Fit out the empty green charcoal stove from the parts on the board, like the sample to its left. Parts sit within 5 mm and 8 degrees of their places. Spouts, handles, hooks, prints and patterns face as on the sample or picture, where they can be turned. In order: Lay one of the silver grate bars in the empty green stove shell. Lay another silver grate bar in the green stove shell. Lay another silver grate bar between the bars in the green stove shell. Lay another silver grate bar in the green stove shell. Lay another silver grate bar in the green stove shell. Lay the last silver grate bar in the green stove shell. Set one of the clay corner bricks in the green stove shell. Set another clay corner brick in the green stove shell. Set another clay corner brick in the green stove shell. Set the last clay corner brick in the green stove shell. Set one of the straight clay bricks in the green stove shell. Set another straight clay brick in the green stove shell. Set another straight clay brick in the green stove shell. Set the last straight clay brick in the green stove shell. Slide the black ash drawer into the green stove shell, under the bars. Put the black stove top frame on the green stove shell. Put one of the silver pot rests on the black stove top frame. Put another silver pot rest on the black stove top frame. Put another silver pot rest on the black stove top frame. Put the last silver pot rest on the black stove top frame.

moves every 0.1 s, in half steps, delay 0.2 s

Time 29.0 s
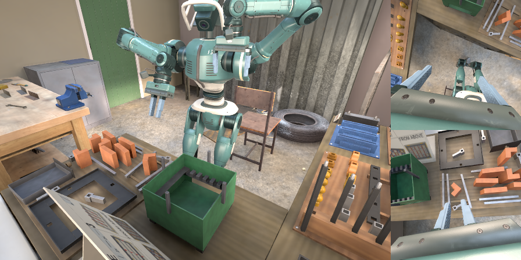C528 R457584433476588460414500551025e420521509 L531547445500600500413500549110e603495469

B537540539
B536540540
B535539539
B535538538
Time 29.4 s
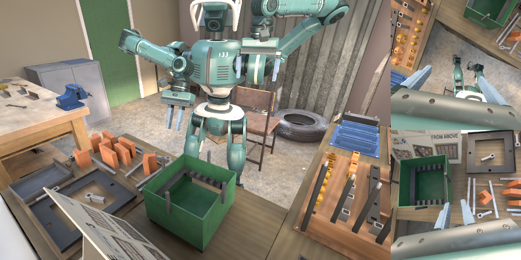C528 R478584405481588457409500541025e433521476 L550547426500600500408500539110e619495457

B534537536
B531535534
B529532531
B527529528
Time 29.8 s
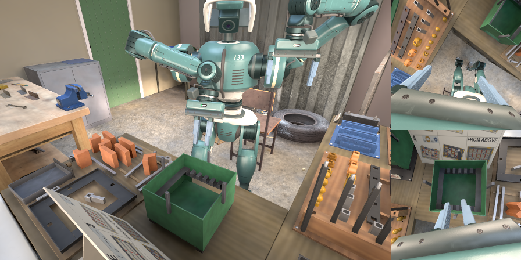C528 R502584380486588455405500530025e449521446 L571547409500600500404500528110e636495448

B523525525
B520521522
B516517518
B512513513
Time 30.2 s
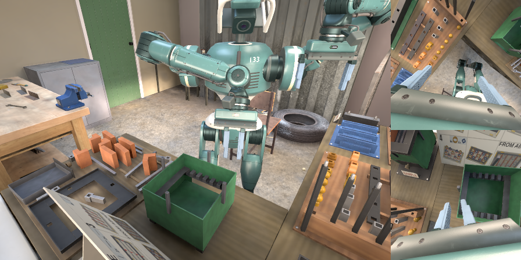C528 R522584363489588454402500522025e464521424 L589547397500600500402500520110e650495443

B508508508
B504504504
hold
hold
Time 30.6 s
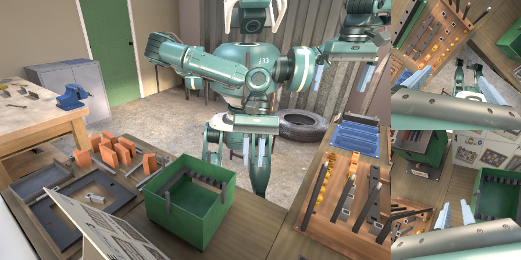C528 R532584356491588454402500518025e471521414 L597547393499600500401500516110e657495440

hold
hold
R489502508503502499500
R473502518504502500500
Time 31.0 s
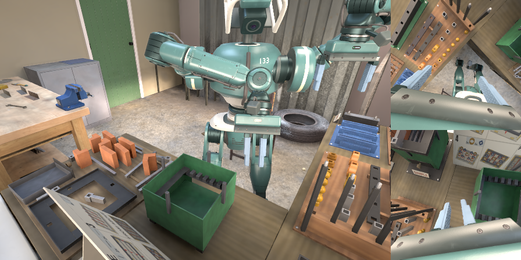C528 R533584355492588454402500518025e472521414 L598547393500600500401500515110e657495440

R450502534507504499500
R430506548512506497500
R418508558515508496500
R412508562517508497500
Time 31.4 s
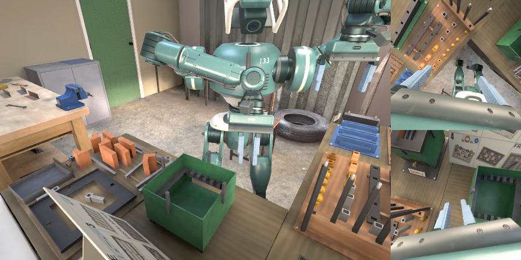C528 R529584358491589456402500519025e466520416 L598547393500600500401500515110e657495440

R411508563517510497500
R410508565515510496500e422506560
R411506563515508496500e425508566
R411506563518508495500e428514569
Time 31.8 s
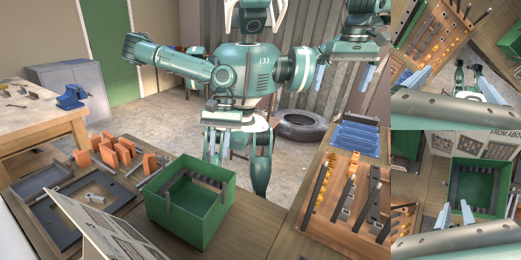C528 R509586372491594467403500525025e449521425 L598547393500600500401500515110e657495440

R412506562518508495500e433520574
R412506562516510495500e437524578
R412508562515510496500e442528583
R412508562515508496500e451532583
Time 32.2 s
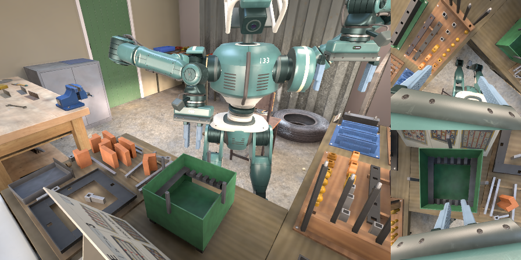C528 R490588385493597479405500531025e433524440 L598547393500600500401500515110e657495440

R411510563516508495500e455540587
R412514562516508495500e461540588
R416526559515508496500
R418538558515508496500
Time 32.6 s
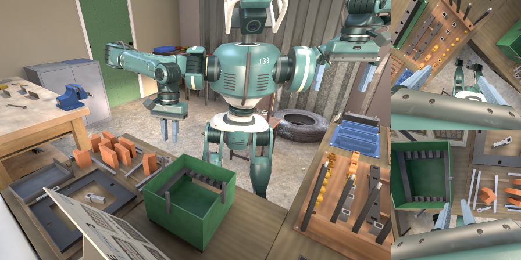C528 R471590398497599490407501537025e422531459 L598547393500600500401500515110e657495440

R422548555513508495500
R423552553513508495500
R423554552513508495500
R426556551512508495500
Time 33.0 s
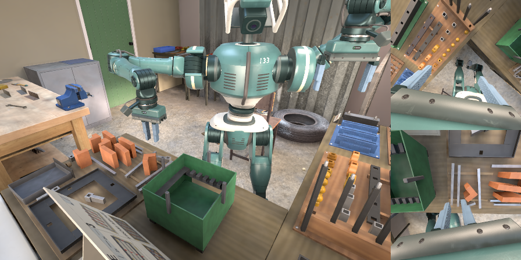C528 R456596409500600499409500542025e417541476 L598547393500600500401500515110e657495440

R436554544511506496500
R448550537509504495500
R466544524505504498500
R482538514503502499500
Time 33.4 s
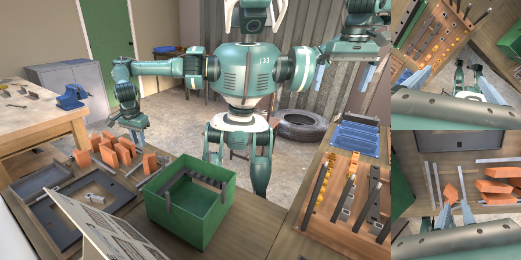C528 R439609422505599509412500547025e416549489 L598547393500600500401500515110e657495440

R493524505
R497512501
R498506499
R500502500
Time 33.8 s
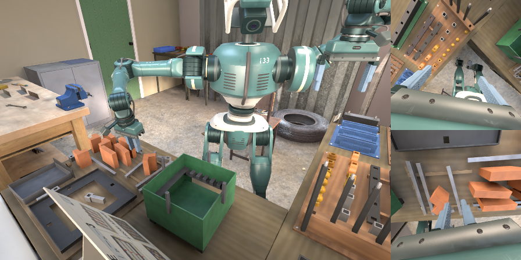C528 R434617425507599512412500548025e417551492 L598547393500600500401500515110e657495440

hold
hold
hold
R500516496
R501534494
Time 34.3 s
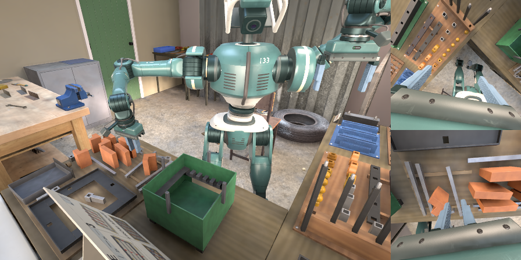C528 R434617425506599512412500548025e417551492 L598547393500600500401500515110e657495440

R501558494
R501572498
R500570500
R500554500500500500500
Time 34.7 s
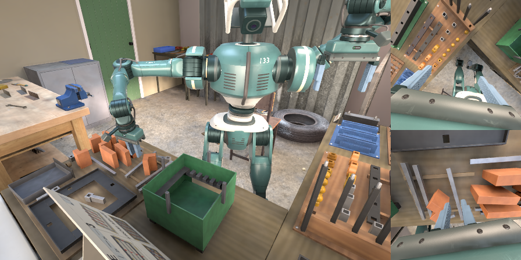C528 R434624424506599512412500548025e417550489 L598547393500600500401500515110e657495440

R500532500
R500516500
R500506500
hold
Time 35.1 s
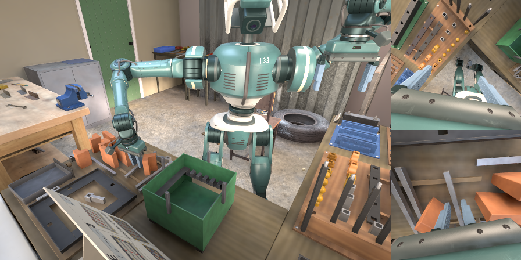C528 R434636424506599512412500548025e416550484 L598547393500600500401500515110e657495440

hold
R500500500500500500475
hold
hold
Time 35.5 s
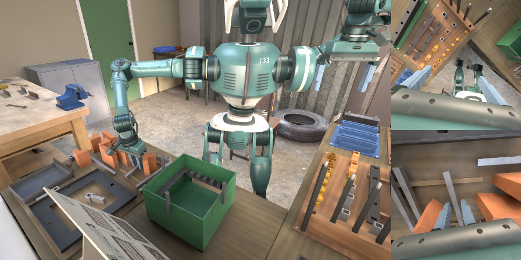C528 R434637424506599512412500548025e416550484 L598547393500600500401500515110e657495440

hold
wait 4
R500486500
R500468500
R501438498
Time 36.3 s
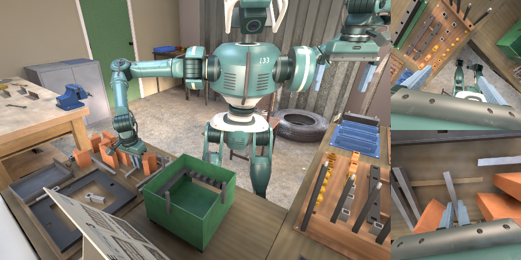C528 R434637424506599512412500548012e416550484 L598547393500600500401500515110e657495440

R501414498
R504398493
R510396485
R527410464502502501500
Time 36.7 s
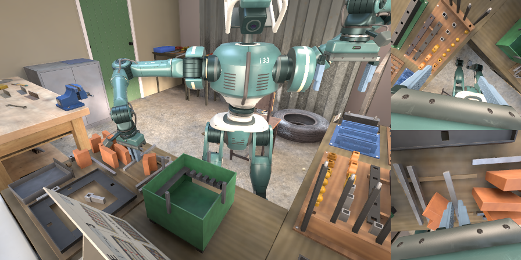C528 R434625424506599512412500548011e416550489 L598547393500600500401500515110e657495440

R544428441
R553438428500504500500
R557442425500504500500
R557444425500504500500
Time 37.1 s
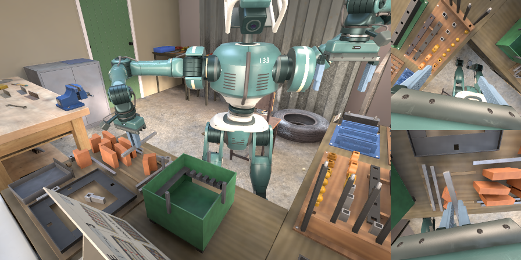C528 R439606417506599512413499549011e416547483 L598547393500600500401500515110e657495440

R558446424500504500500e522460410
R557452419500504500500e529460409
R560464418500504500500e536466408
R564476415498504499500e542472409
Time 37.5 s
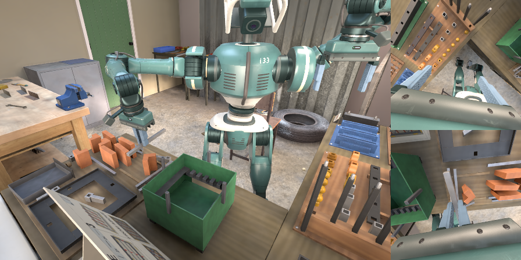C528 R451594401506599512414499552011e419539464 L598547393500600500401500515110e657495440

R565488414498506499500e548480410
R561496416e552486416
R554506426500504500500e551494427
R537526447e540504446
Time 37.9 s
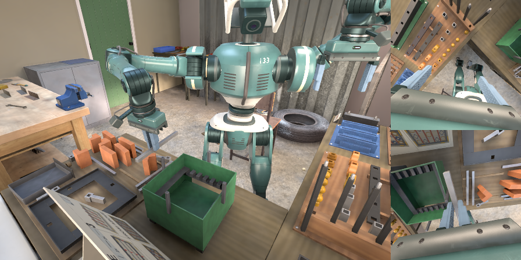C528 R464588383507599511416500555011e428533445 L598547393500600500401500515110e657495440

R524544469
R508548488
R501542498
R497528501
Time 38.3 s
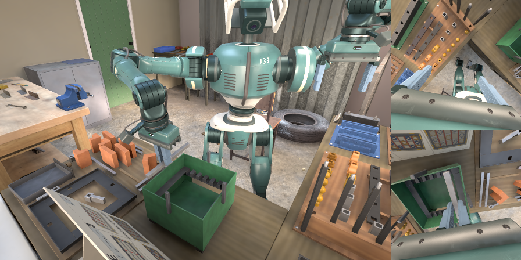C528 R473593371507599511417499556011e436534432 L598547393500600500401500515110e657495440

R499514502
R500504500
hold
hold
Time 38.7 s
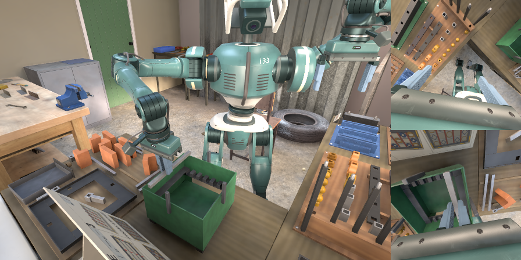C528 R473600371507599511417499556011e436537432 L598547393500600500401500515110e657495440

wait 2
R504510506
R506524510501498498500
R505546509
R502560505
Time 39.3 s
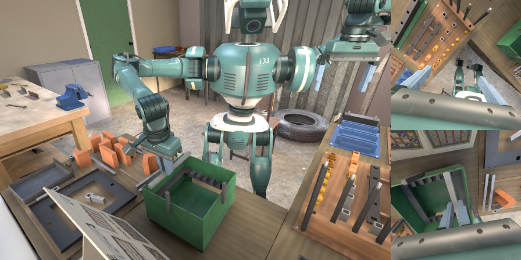C528 R474601371507599511417500556011e436537432 L598547393500600500401500515110e657495440

R501560503
R500546500
R500528500
R500514500
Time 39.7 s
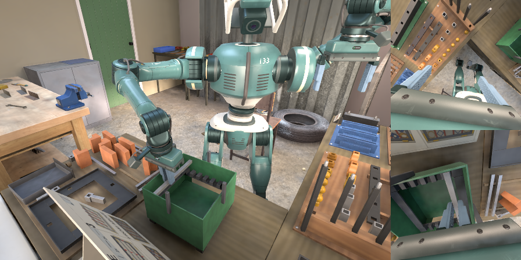C528 R474612372507599512417500555011e436542431 L598547393500600500401500515110e657495440

hold
R500500500
hold
hold
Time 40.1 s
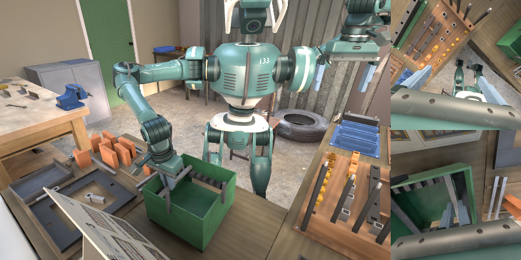C528 R474617372507599511417500555011e436544431 L598547393500600500401500515110e657495440

hold
R502506501
R502514501499500502500
R500514500
R500512500500500500510
R500506500500500500506
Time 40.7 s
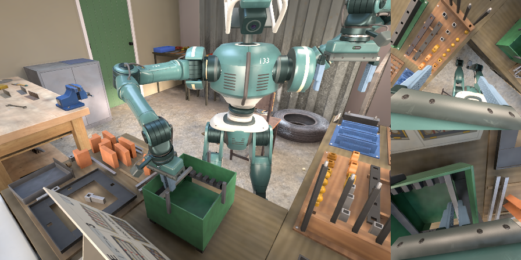C528 R474619372507599511417499555011e436545430 L598547393500600500401500515110e657495440

hold
hold
hold
hold
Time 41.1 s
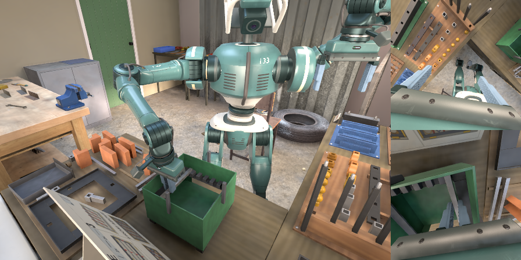C528 R474620372506599511417499555016e436545430 L598547393500600500401500515110e657495440

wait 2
R499486502
R499468502e498480504
R500438500e496468509
R501414498e498460508
R501400498
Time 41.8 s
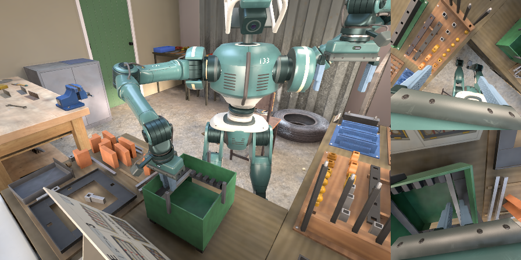C528 R474617372507599511417499555017e436543431 L598547393500600500401500515110e657495440

R499402502
R493424519500502500500
R485448539497504501500
R476474568494506504500
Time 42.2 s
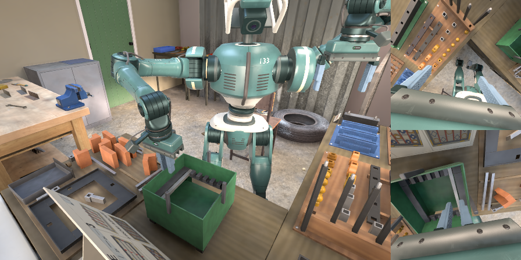C528 R474597373507599511417500555017e436535433 L598547393500600500401500515110e657495440

R469490590493508505500
R464504600493510505500
R464516600492510507500e453516601
R469540590493510505500
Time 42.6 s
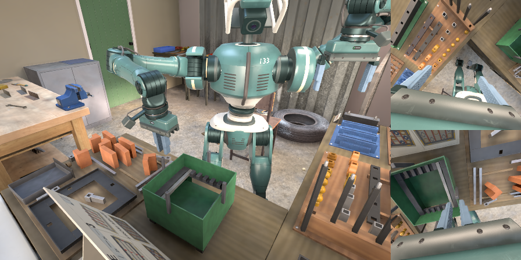C528 R470590386505600507419500559017e427533446 L598547393500600500401500515110e657495440

R476566573496508505500
R483590554496504503500
R488602534499502502500
R496598518
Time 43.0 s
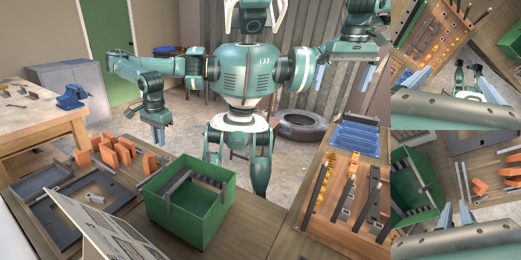C528 R463598404501600501423500564017e419539465 L598547393500600500401500515110e657495440

R498588508
R499568502e503510486
R500550500e503504486
R501528498
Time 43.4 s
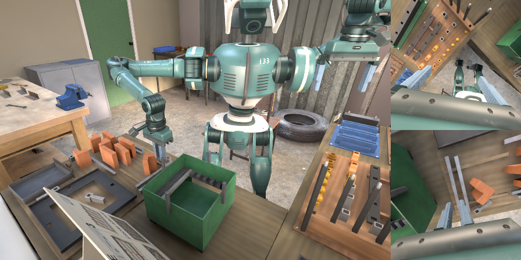C528 R461616409500600500424500565017e418545467 L598547393500600500401500515110e657495440

R500516500498500499500
hold
hold
hold
